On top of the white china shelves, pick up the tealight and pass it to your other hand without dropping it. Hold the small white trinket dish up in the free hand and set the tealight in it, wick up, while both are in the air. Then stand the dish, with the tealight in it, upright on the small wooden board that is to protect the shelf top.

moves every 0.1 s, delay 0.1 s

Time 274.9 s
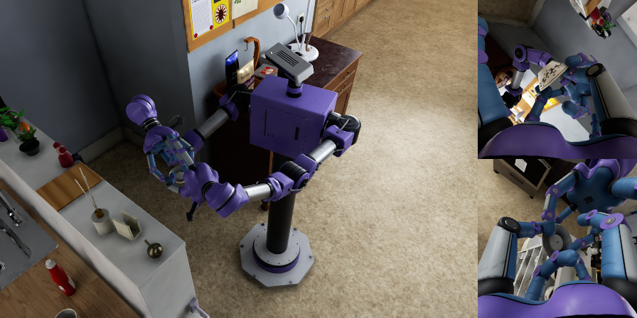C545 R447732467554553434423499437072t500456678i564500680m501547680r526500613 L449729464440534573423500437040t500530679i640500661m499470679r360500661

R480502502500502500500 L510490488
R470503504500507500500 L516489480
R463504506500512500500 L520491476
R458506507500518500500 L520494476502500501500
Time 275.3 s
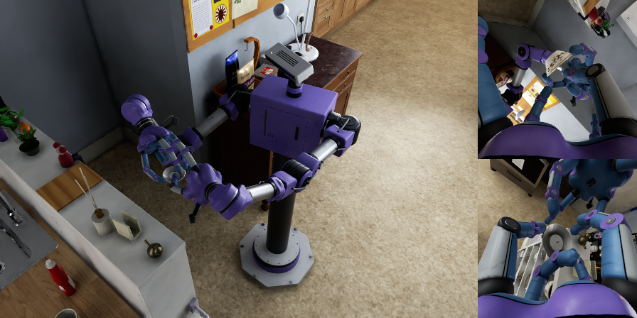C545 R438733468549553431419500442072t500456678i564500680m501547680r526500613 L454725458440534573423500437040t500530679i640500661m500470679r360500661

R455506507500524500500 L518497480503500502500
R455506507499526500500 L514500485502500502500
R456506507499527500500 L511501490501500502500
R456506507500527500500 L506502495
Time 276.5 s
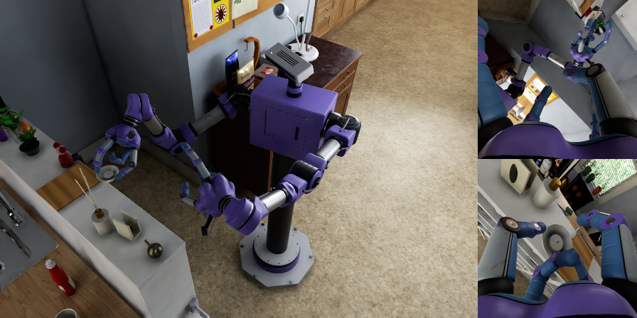C545 R376740475458553427414501550072t500456678i564500680m501547680r526500613 L462724449439529574423500437040t500530679i640500661m500470679r360500661

R456506504500528501500
R456506503500528501500
R457506503500527501500
R459507503500523501500
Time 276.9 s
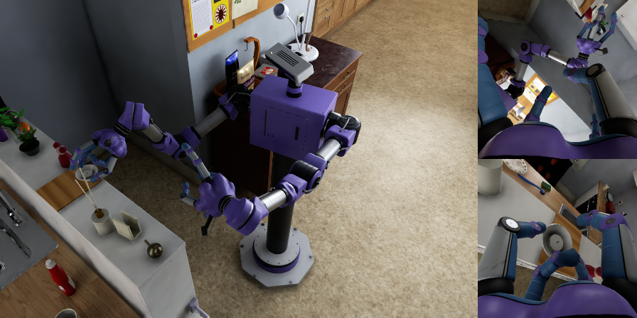C545 R356743478433554449440501580072t500456678i564500680m501547680r526500613 L462724449439529574423500437040t500530679i640500661m500470679r360500661

R462508503500519501500
R469512502500513502500
R477517500501507502500
R485519499500503501500
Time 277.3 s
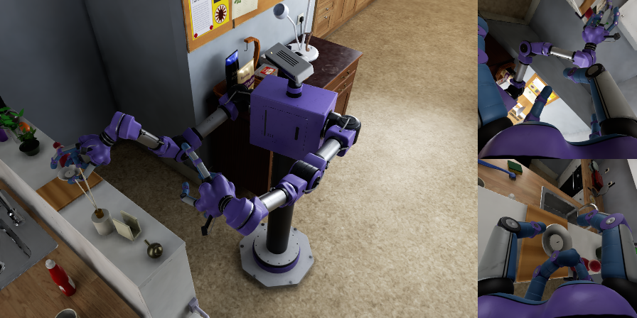C545 R340747480422553466460500592072t500456678i564500680m501547680r526500613 L462724449439529574423500437040t500530679i640500661m500470679r360500661

R492519499
R496516499
R498512499
hold
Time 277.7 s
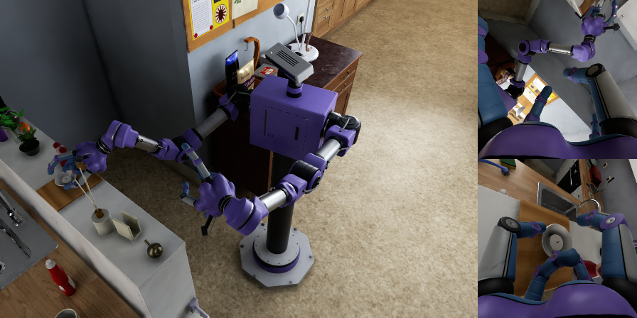C545 R336754480422553468462500593072t500456678i564500680m501547680r526500613 L462724449439529574423500436040t500530679i640500661m500470679r360500661

R500502500
hold
hold
Rt500488500i509500499m500508500
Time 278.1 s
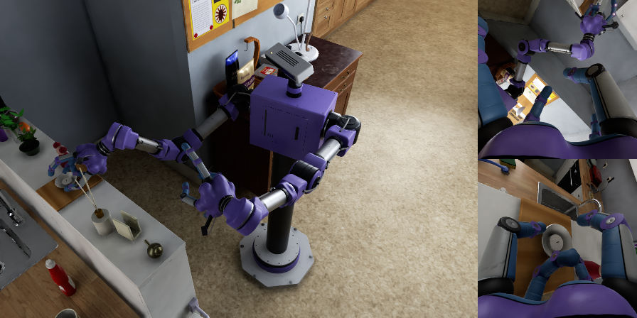C545 R336755480422553467462500592071t500456678i564500680m501547680r526500613 L462724449439529574423500437040t500530679i640500661m500470679r360500661

Rt500489499
Ri509500499
Rt500492500i505500499m500505500
Rt500498501m499501499
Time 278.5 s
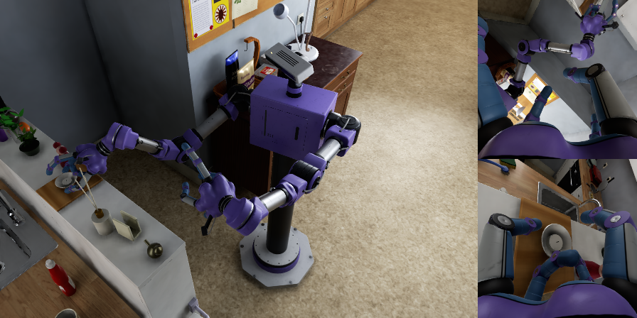C545 R336755480422553467462500592090t500445678i573500679m501555680r526500613 L462724449439529574423500437040t500530679i640500661m500470679r360500661

Rt500500501
Ri501500500
hold
Rt500501500
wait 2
R505491502
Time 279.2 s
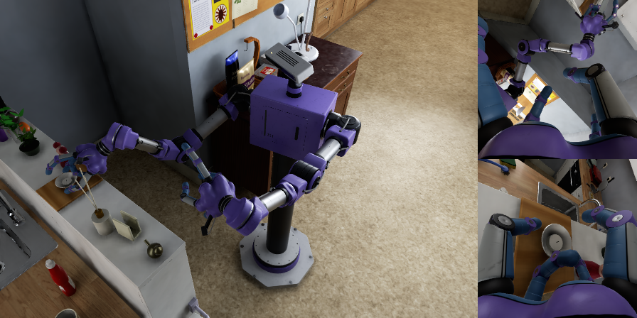C545 R336755480422553467462500592090t500445679i575500679m500555679r526500613 L462724449439529574423500437040t500530679i640500661m500470679r360500661

R512481505
R523474509
R532473513
R536474514
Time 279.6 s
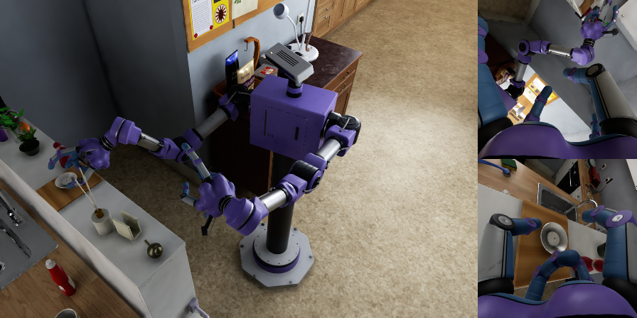C545 R343747483421552467462500592090t500445679i575500679m500555679r526500613 L462724449439529574423500437040t500530679i640500661m500470679r360500661

R535476514
R530480513501501499500
R525484511
R520488508
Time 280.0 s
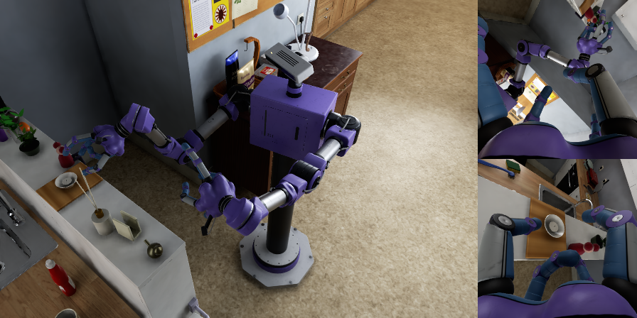C545 R357737489421552468462500593090t500445679i575500679m500555679r526500613 L462724449439529574423500437040t500530679i640500661m500470679r360500661

R514491505
R507495503
hold
hold
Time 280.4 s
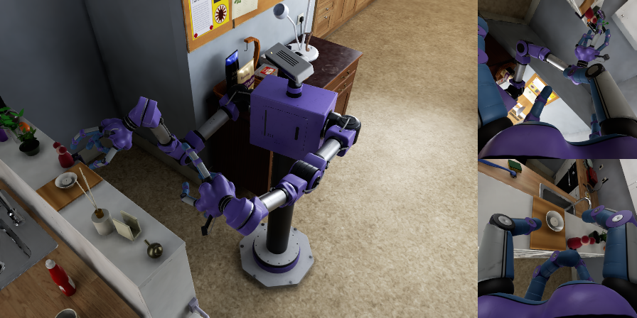C545 R363734491421553468462500593090t500445679i575500679m500555679r526500613 L462724449439529574423500437040t500530679i640500661m500470679r360500661

hold
hold
hold
hold
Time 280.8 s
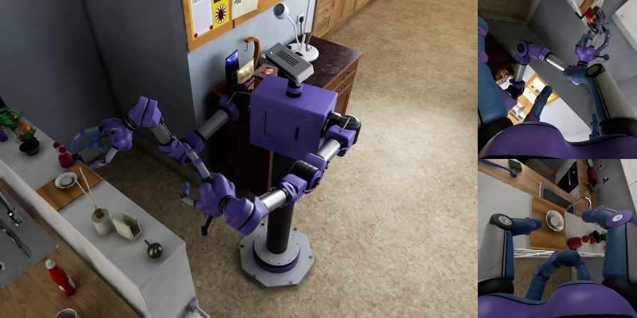C545 R363734491421553468462500593090t500445679i575500679m500555679r526500613 L462724449439529574423500437040t500530679i640500661m500470679r360500661

hold
hold
hold
hold
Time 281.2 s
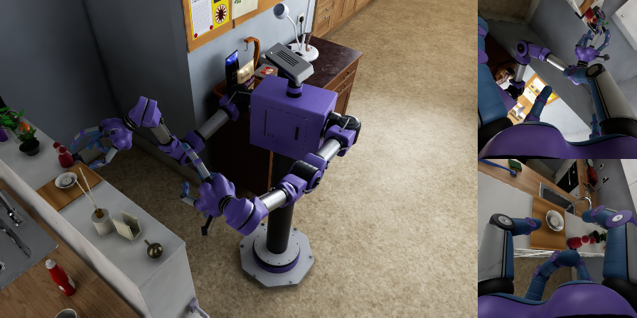C545 R363734491421553468463500593090t500445679i575500679m500555679r526500613 L462724449439529574423500437040t500530679i640500661m500470679r360500661

done
